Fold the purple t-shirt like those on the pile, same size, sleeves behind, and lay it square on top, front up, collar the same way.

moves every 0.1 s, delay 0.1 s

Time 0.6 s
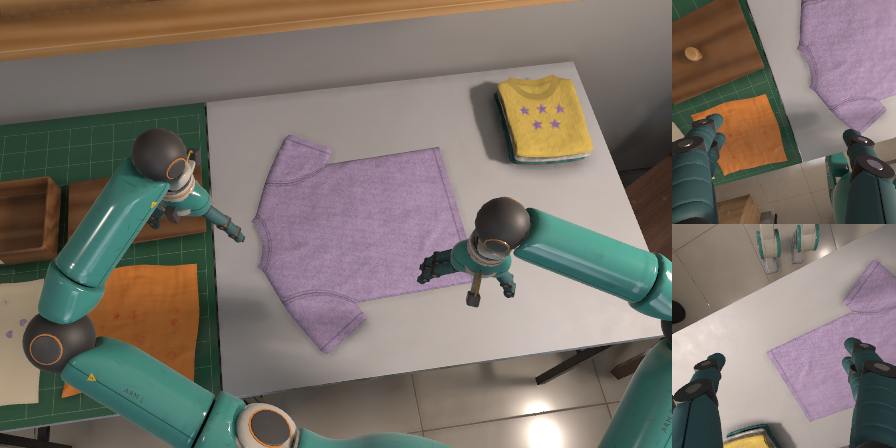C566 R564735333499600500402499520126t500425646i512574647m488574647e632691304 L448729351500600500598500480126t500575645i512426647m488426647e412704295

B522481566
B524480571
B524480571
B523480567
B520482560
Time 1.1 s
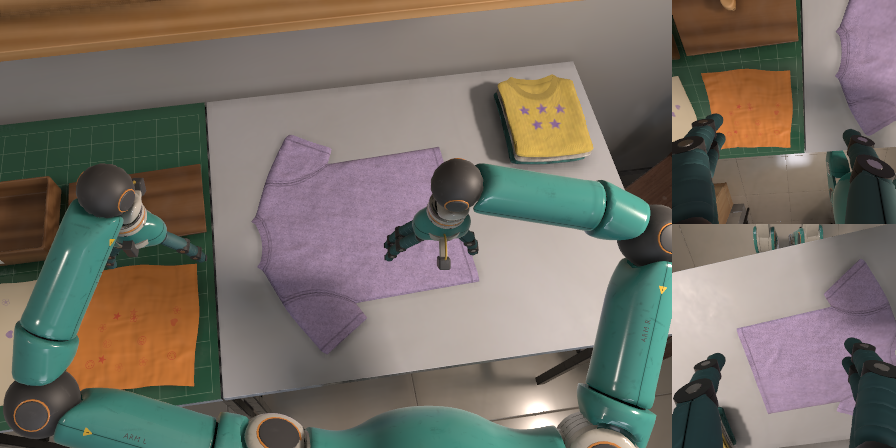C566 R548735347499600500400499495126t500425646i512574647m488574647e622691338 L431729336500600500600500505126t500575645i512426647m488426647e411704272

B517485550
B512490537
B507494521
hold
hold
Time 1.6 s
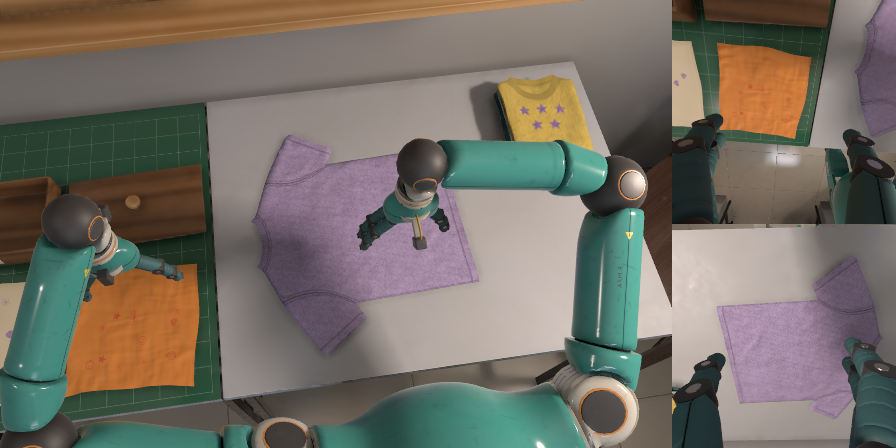C566 R540735353499600500401499483126t500425646i512574647m488574647e614691352 L425729327500600500599500517126t500575645i512426647m488426647e413704261

hold
hold
hold
hold
hold
R502502500500502500500t500506500i500494500m500494500 L504502500500502500500t500493500i500507500m500507500
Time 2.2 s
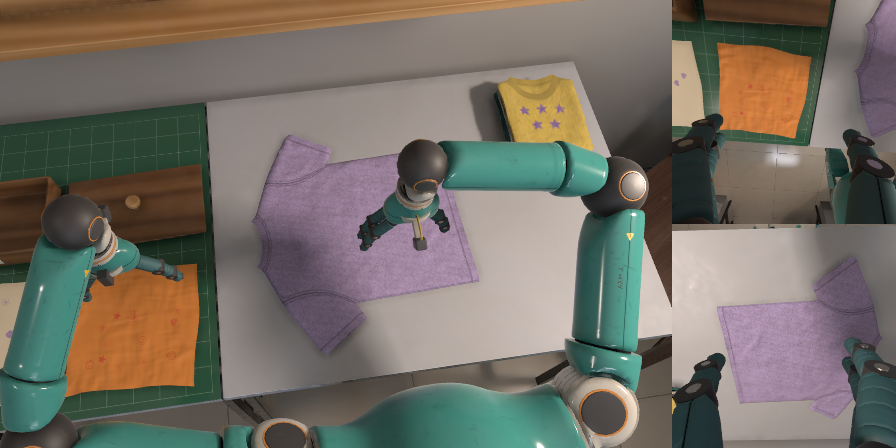C566 R540735353499600500401499483126t500425646i512574647m488574647e614691351 L425729327500600500599500517126t500575645i512426647m488426647e413704262

R504504500500505500500t500512500i500488500m500488500 L509505499500505500500t500488500i500512500m500512500
R505506500500506500500t500511500i500489500m500489500 L512507499500507500500t500489500i500511500m500511500
R506507500500507500500t500509499i500490499m500490499 L513507499500507500500t500491500i500511500m500511500
R507508500500508500500t500507500i500489500m500489500 L514508499500508500500t500493500i500511500m500511500
R507508500500509500500t500506500i500489500m500489500 L516509499500509500500t500494500i500511500m500511500
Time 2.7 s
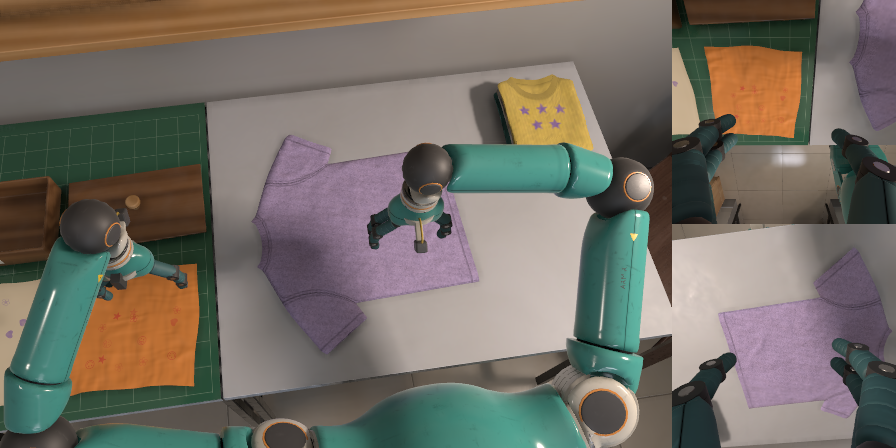C566 R543738353499600500400499495100t500440646i512557647m488557647e617692351 L431733327499600500600501505099t500560646i512443647m488443647e413703261

R508508500500510500500t500506500i500488500m500488500 L517510498500510500500t500494500i500511500m500511500
R509509501500511500500t500507500i500489500m500489500 L519511498500510500500t500494500i500511500m500511500
R510510501500511500500t500507500i500489500m500489500 L521512498500511500500t500493500i500511500m500511500
R510511500500512500500t500508500i500488500m500488500 L522513499500512499500t500492500i500511500m500511500
R511512500500513500500t500509500i500488500m500488500 L523513499500513499500t500491500i500512500m500512500
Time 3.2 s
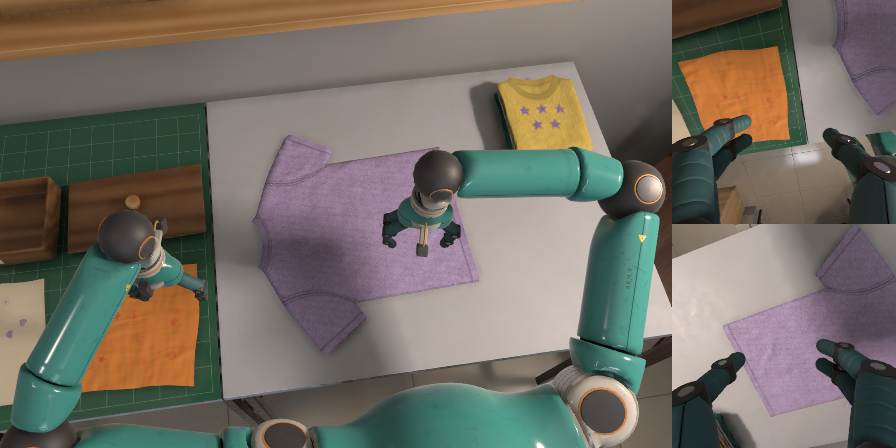C566 R547743353499600500401499513075t500449646i512542647m488542647e621694351 L441738326499600500599501487076t500551646i512458647m488458647e413704261

R511512500500513500500t500509500i500488500m500488500 L524513498500513500500t500491500i500512500m500512500
R511512500500513500500t500509500i500488500m500488500e511500497 L525514498500514500500t500491500i500512500m500512500
R512513501500514500500t500510500i500495500m500495500 L525515498500514500500t500491500i500506500m500506500
R512513501500515500500t500512500i500494500m500494500 L526515498500514499500t500489500i500506500m500506500
R513514500500515500500t500512500i500496500m500496500 L527516498500515499500t500488500i500504500m500504500
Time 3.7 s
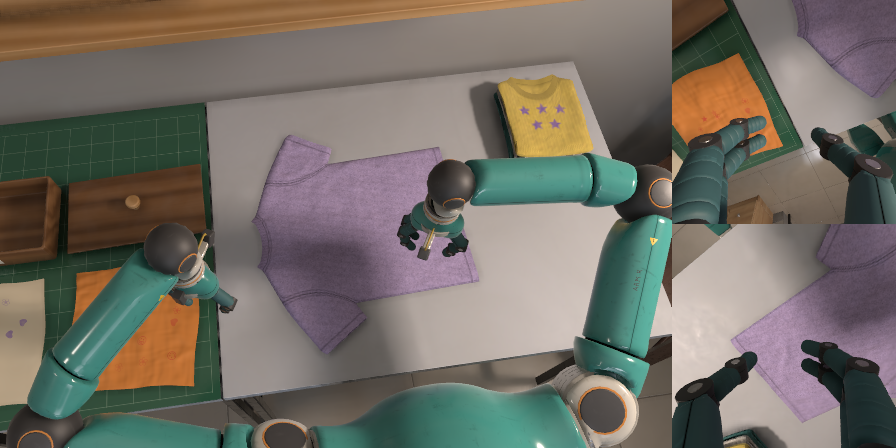C566 R554751353499600500409499541044t500465646i512526647m488526647e629696350 L456747324499600500591500460045t500536646i512474647m488474647e412710268

R513513500500515500500t500502500i500498500m500498500 L527516498500515500500t500494499i500502499m500502499
R513513500500515500500t500509498i500491498m500491498 L527516498500515500500t500491498i500509498m500509498
R512514500500515500500t500505500i500499500m500499500 L527516498500515500500t500496500i500501500m500501500
R512514500500515500500t500510497i500494498m500494498 L527516498500515500500t500491498i500505499m500505499e505510523
R513514501500515499500t500518494i500488496m500488496 L527516498500515500500t500482494i500511496m500511496e507506523
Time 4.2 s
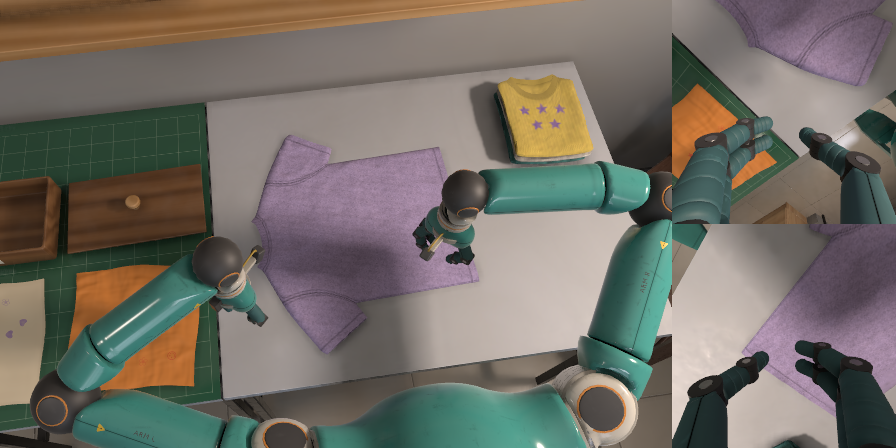C566 R561758353499600500424499565026t500477645i512520646m488520646e636698348 L470755323499600500576501435027t500524645i512480646m488480646e413719281

R513513501500515500500t500500501i500503501m500503501 L527515498500515499500t500500501i500498501m500498501e508509524
R512513500500515500500i500506502m500506502 L527515498500515499500i500494502m500494502
R512513500500514500500t500491503 L526515498500514500500t500509503e510511526
R512512500500514500500 L525514498500514500500e511506524
R512512500500513500500 L525514498500513499500e512507523
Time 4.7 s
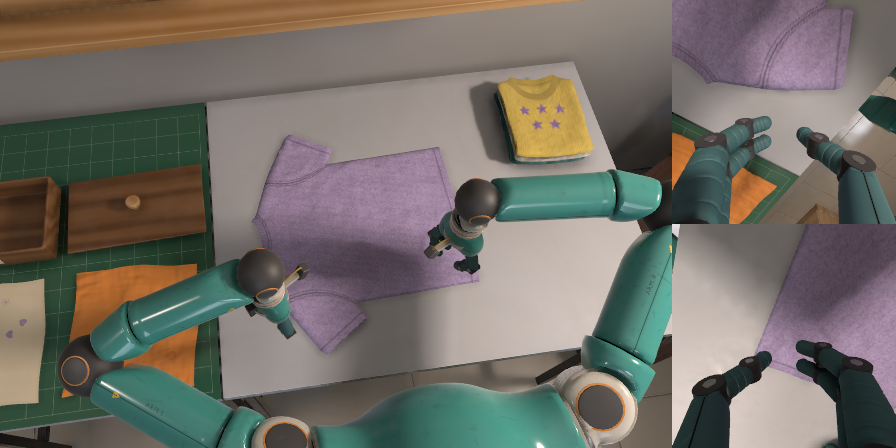C566 R568765353499600500444500583028t500477645i512522647m488522647e642701346 L485763322499600500556501417029t500523645i512478647m488478647e418724295

R511512500500513500500 L524514498500513499500
R510511501500512500500e507502496 L522513498500512500500
R509510501500511500500e507500496 L520511499500511500500e513506520
R509510500500511500500 L520511498500511500500e511499517
R508509500500510500500 L518511498500510500500
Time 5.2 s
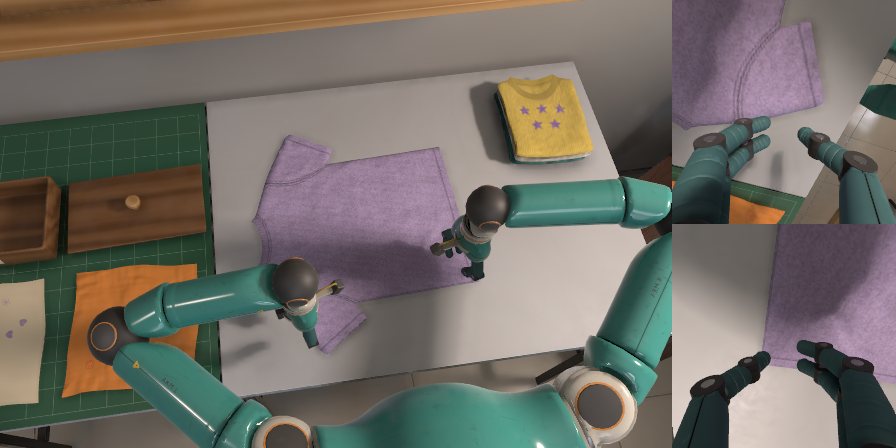C566 R573771353499600500465500594028t500477645i512522647m488522647e647702344 L497770321500600500535500406029t500524645i512477647m488477647e425728306

R508508500500509500500 L517510499500509500500
R507508500500508500500 L515509499500509499500
R506507500500508500500 L513508499500508499500
R505505500500507500500 L512507499500506500500
R505504500500505500500 L510505499500505500500
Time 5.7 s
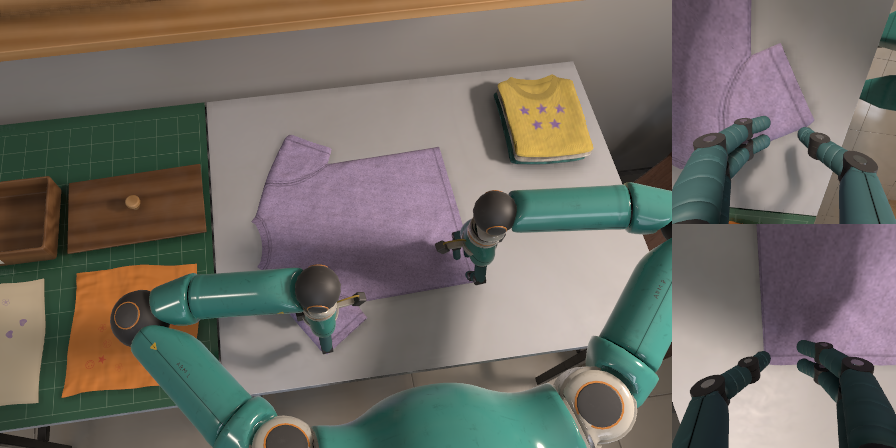C566 R577775354500600500479500598028t500477645i512522647m488522647e650704343 L505775320500600500521500402029t500524645i512477647m488477647e432732314

R503503500500503499500 L506503500500503500500
hold
R500500500500500500500
R500500500
hold
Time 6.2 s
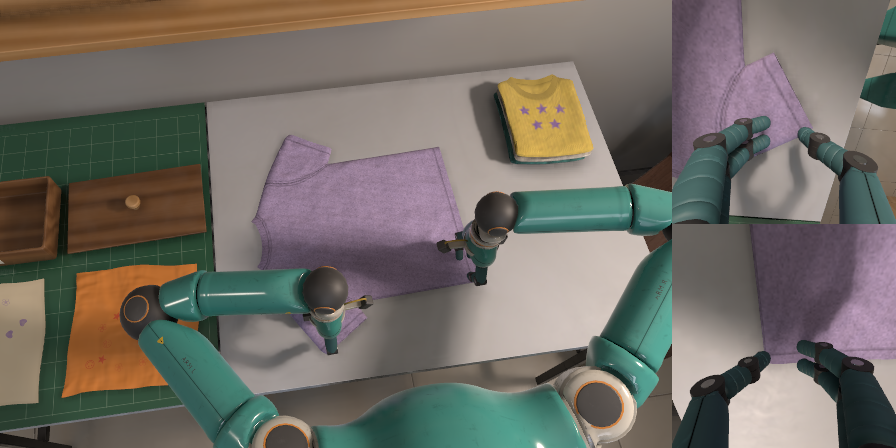C566 R578776354500600500482500598028t500477645i512522647m488522647e650704343 L506776320500600500518500402029t500524645i512477647m488477647e433733315

R500502500 L500502500
R500504500 L500504500
R500506500 L500506500
R500507500 L500506500
R500507500 L500507500
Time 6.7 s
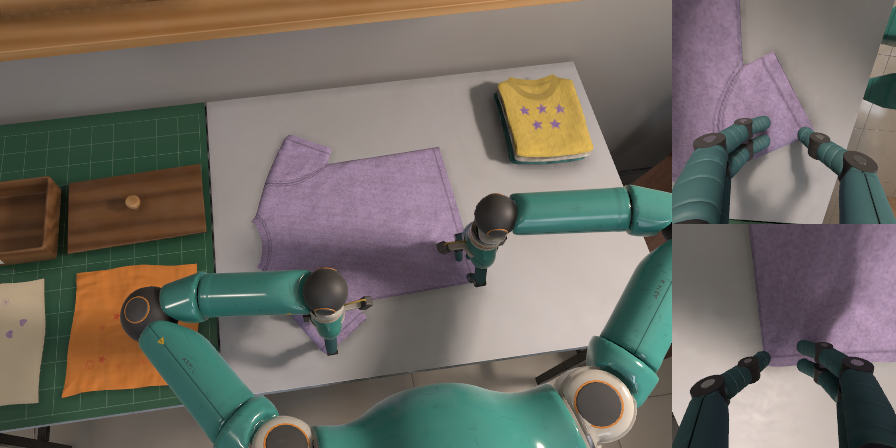C566 R578778354500600500482500598028t500477645i512522647m488522647e650705343 L506778320500600500518500402029t500524645i512477647m488477647e433735315

R500506500 L500507500
R500506501 L500506499
R499505501 L500504500
L500502500
R500500500
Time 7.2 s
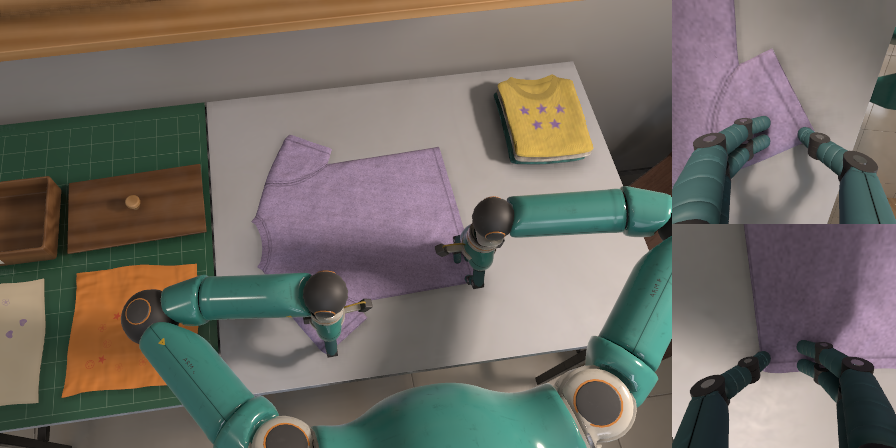C566 R577781354500600500482500598028t500477645i512522647m488522647e650707344 L506781320500600500518500402029t500524645i512477647m488477647e433737314

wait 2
R500500500
R500501500 L499501500
R500502500 L500502500
R500503500 L500503500
R500503500 L500503500
R500504500i500501500m500501500 L500503500
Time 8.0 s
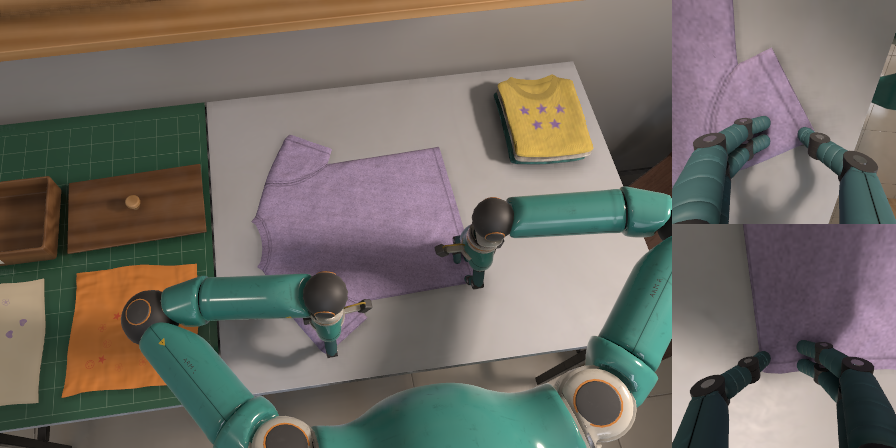C566 R577781354500600500482500598028t500476645i512522646m488522646e650707344 L506782320500600500518500402029t500524645i512477647m488477647e433737314

R500503499500500500500 L500503500
L500503500
Ri500502501m500502501 L500503500
L500503500499500500500
R500503500
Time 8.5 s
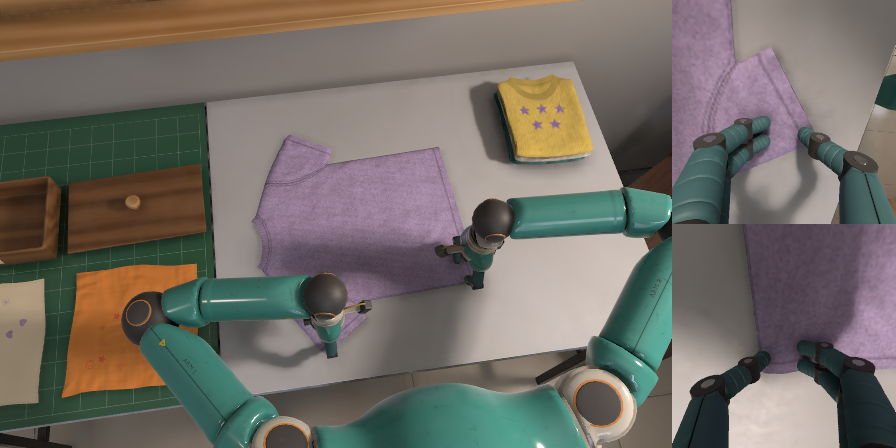C566 R577781354500600501482499598029t500477645i512522646m488522646e650707344 L506782320500600500518500402029t500524645i512477647m488477647e433738314

hold
Lt500501500
Ri500502501
hold
Rt500499501 L500502500
Rm500502501 Li500499500m500499500
hold
Rt500504500i500498501m500497501 Lt500497501i500504500m500504500
R500503501t500505500i500496500m500496500 L500502501t500496500
R500503502t500506500i500495500m500495500 L499503502t500495500i500504500m500504500
R500503502t500506500i500495500m500495500 L499503503t500495500i500505500m500505500
R500503502t500505500i500495500m500495500 L499502503t500495500
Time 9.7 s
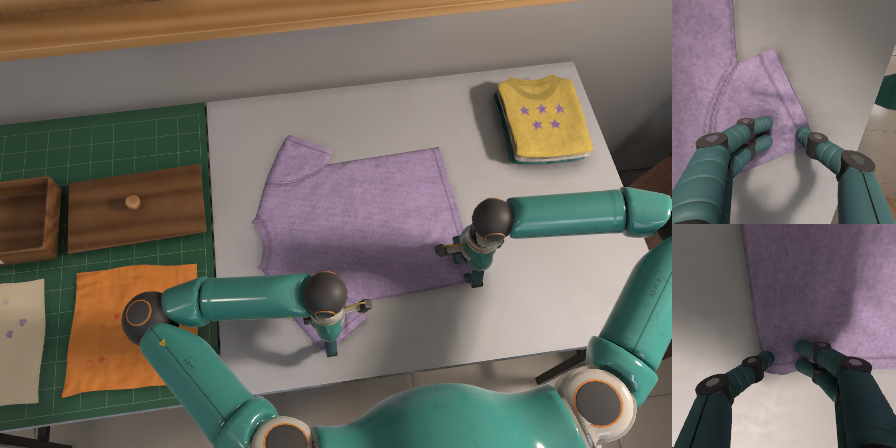C566 R577781354500600501482499598020t500482646i512518646m488518646e650707344 L506782320500600500518500402022t500520645i512481646m488481646e433738314

R500503502t500505500i500495500m500495500 Lt500495500i500504500m500504500
R500503502t500505500i500495500m500495500 L499503502t500495500i500505500m500504500
R500503502t500505500i500496500m500495500 L499503503t500495500m500504500
R500503502t500505500i500496500m500495500 L499502503t500496500i500504500m500504500
R500503502t500505500i500496500m500495500 Lt500496500i500504500m500504500
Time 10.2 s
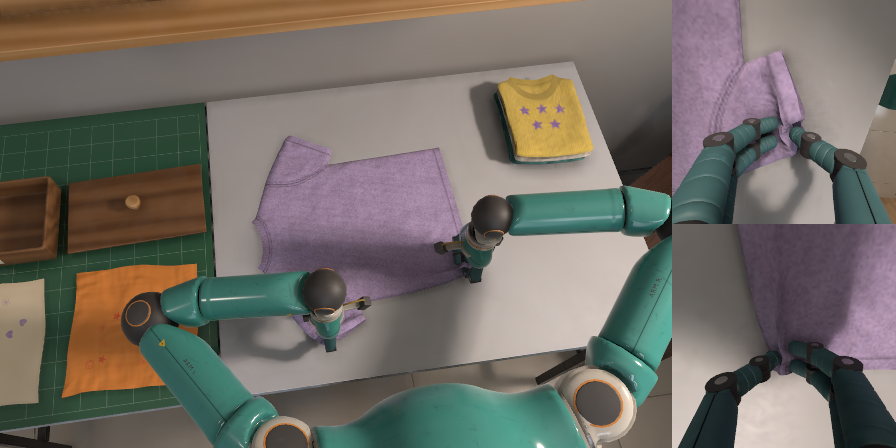C566 R577781356500600501482499598006t500489646i512512646m488512646e649707344 L506782322500600500518500402009t500513645i512487646m488487646e433738314

R500503502t500505500i500496500m500495500 L499503502t500496500i500504500m500504500
Rt500505500i500496500m500495500 Lt500496500i500504500m500504500
Rt500506499i500495500m500495500 L500502501t500496500i500504500m500504500
Rt500501499i500495500m500494500 Lt500496500i500504500m500504500
Ri500494499m500499499 Lt500496500i500504500m500504500
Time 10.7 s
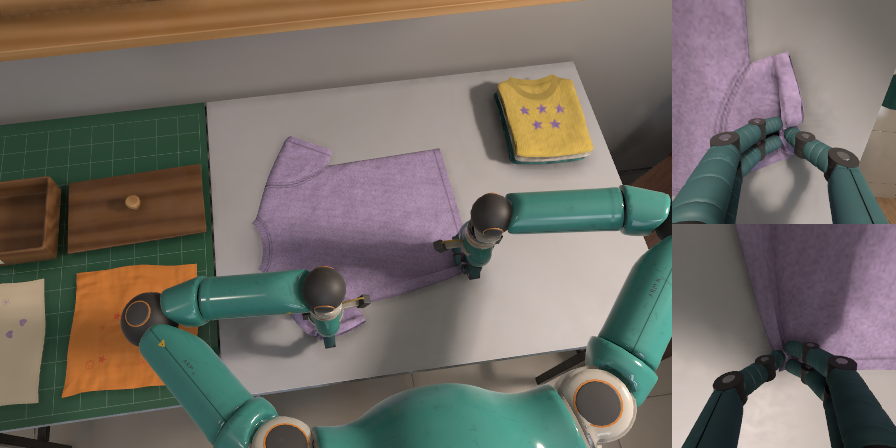C566 R577781356500600501482499598000t500493647i512509647m488508647e649707344 L506782322500600500518500402000t500508645i512492646m488492646e433738314

Ri500493499m500499499 L500503500t500496500i500504500m500504500
Ri500493499 Lt500501500i500505500m500505500
Rt500508497i500494498m500494498 Li500506500m500506500
Rt500520489i500486492m500484493 L500503500t500500499i500506499m500506499
Rt500530480i500478486m500476487 Lt500493497i500505497m500505497
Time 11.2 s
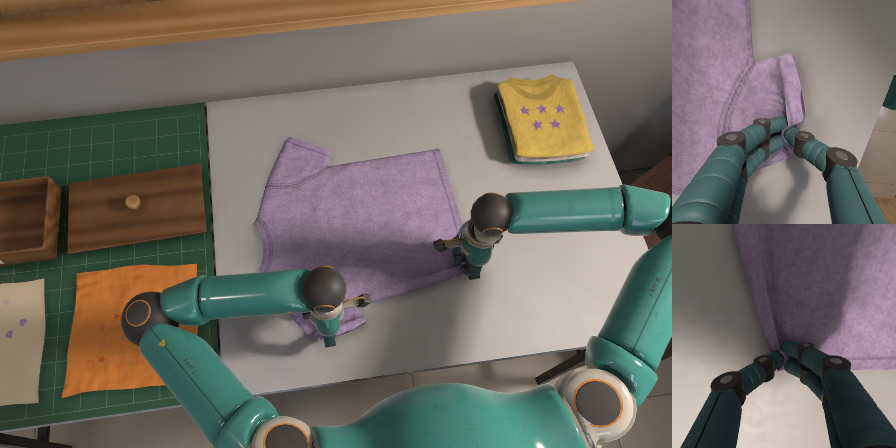C566 R577781356499600501482499598000t500493646i512505647m488506647e649707344 L506782322500600500518500402000t500509646i512496647m488495647e433738314

Rt500532478i500475485m500475485 Lt500480490i500514492m500514492
Lt500469481i500522487m500522487
Rt500530480m500476486 Lt500467478i500525485m500525485
hold
Lt500469479
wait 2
R501501499498500500500 L499497500
R500498499497500499500 L499492500499501500500
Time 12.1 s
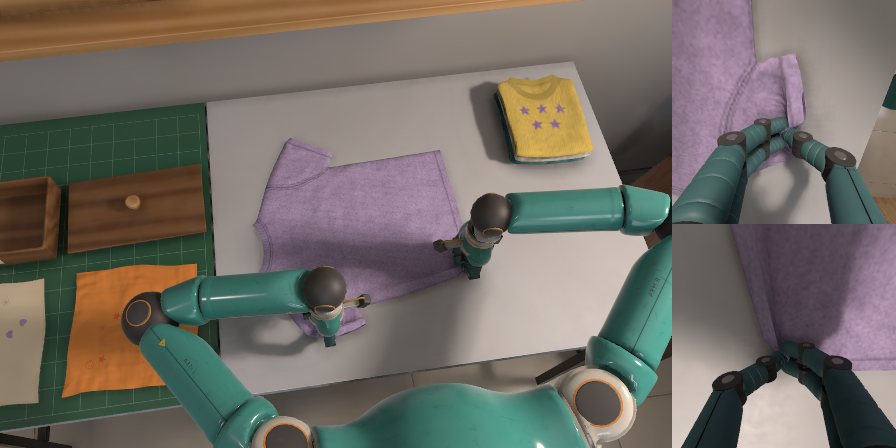C566 R577781356499600500482500598000t500495644i512505646m488504646e649707344 L506782322500600500518500402000t500506645i512496646m488495646e433737314

R500497500497500499500 L500488501
R500496501497500499500 L500486502498500499500e499485501
R500496502496500499500 L499485504498500499500e499479500
R499495502495499499500t500529480 L499484506498500500500e499482501
R499495503495500499500 L499482507497500500500e501486502
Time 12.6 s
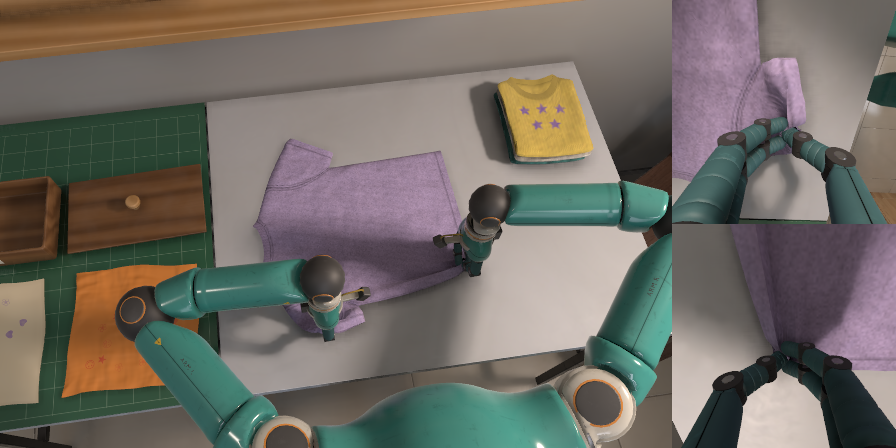C566 R577779357501600493482508598000t500495644i512505646m488504646e648707345 L505774324501600497517497402000t500506645i512496646m488495646e432730315

R500495503495500499500 L498481509497500499500
R500495504495500499500 L497481513497500499500e500485500
R499495505494500499500 L497482515497500500500e501481501
R499495506494500499500 L497483518497500500500e502485502
R499495507494500499500 L496483520496500499500e503487502
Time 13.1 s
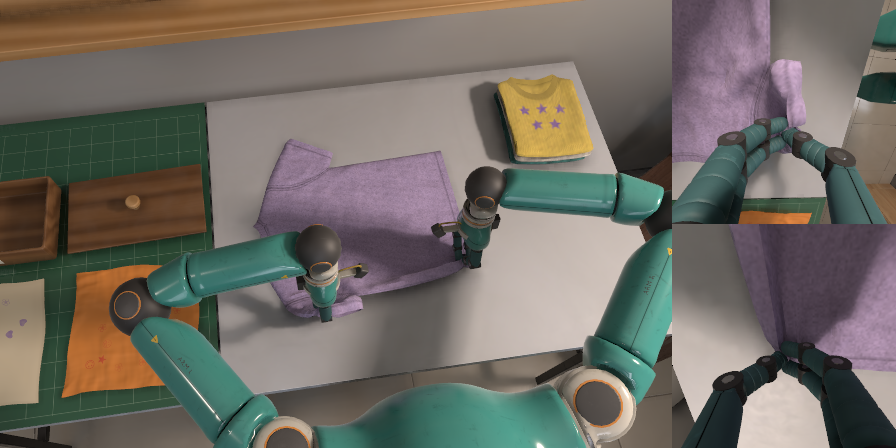C566 R576776359503598482482518597000t500496644i512505646m488504646e645707347 L504764331501600491518491402000t500506645i512496646m488495646e433722315

R499495507494500498500 L496485522496500499500e504483502
R498497507494500498500 L495488524497500499500e505487503
R498498508494500499500 L495490525497500499500e505490504
R498498508494500499500 L495492525497500500500e506489505
R499498508495500499500 L496495525498500500500e508492507
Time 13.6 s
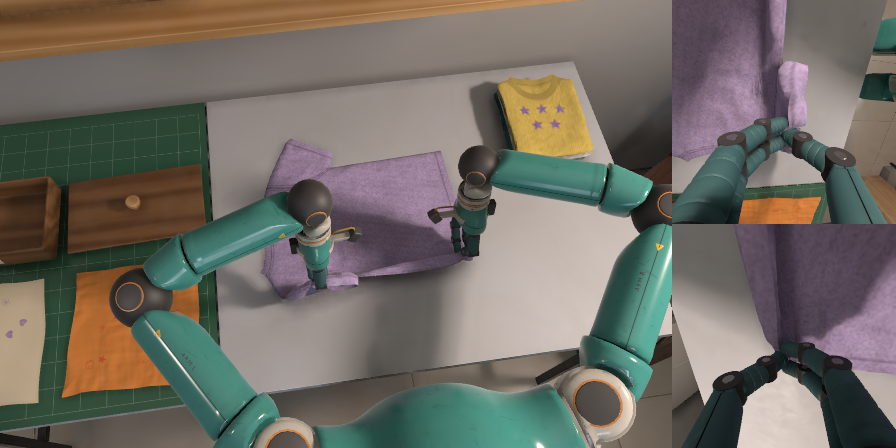C566 R576774363505596471483530594000t500496644i512505646m488504646e640708350 L501758344503599484517483403000t500506645i512496646m488495646e436715317

R499499507495500499500 L496496524498500500500e509496508
R499501506495500499500 L496500522497500500500e508498508
R499500507495500499500e496502502 L496501522498500499500e508493505
R499501506496500499500 L496502519499500499500e507495505
R499502505496500499500 L497502516499500500500e508498506
